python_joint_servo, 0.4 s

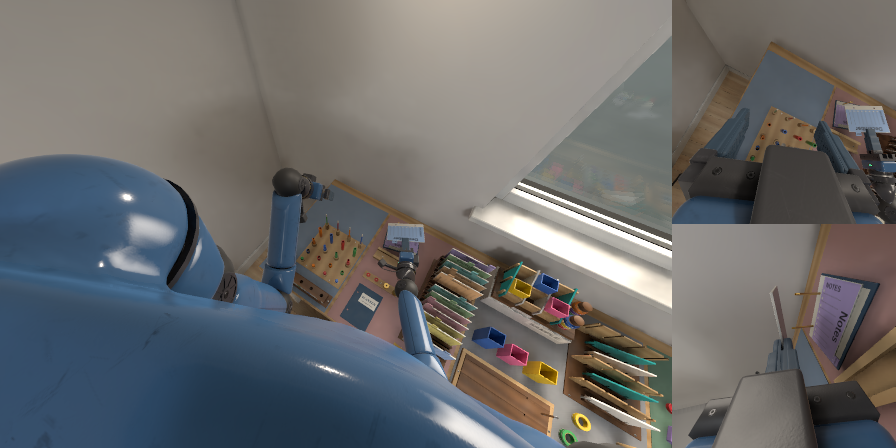R joints -22 -1 69 52 11 30, 583 -50 878, 94 22 -25, -20 -24 -95, 2. L joints 15 2 129 9 -97 -3, 510 300 1084, 57 0 -82, 13 -99 9, 94. Torso joints 785. Base. Camera 92 29 1695, 47 22 -86, 43 -90 0
right.servo_j([-0.381, -0.010, 1.207, 0.910, 0.187, 0.515])
right.gripper.move(0.002)
left.servo_j([0.270, 0.037, 2.248, 0.153, -1.698, -0.050])
left.gripper.move(0.094)
torso.move(0.785)
base.move(0.000, 0.000, 0.000)

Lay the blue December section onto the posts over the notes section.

right.servo_j([-0.419, 0.114, 0.975, 0.922, 0.367, 0.760])
right.gripper.move(0.000)
left.servo_j([0.270, 0.036, 2.250, 0.153, -1.698, -0.050])
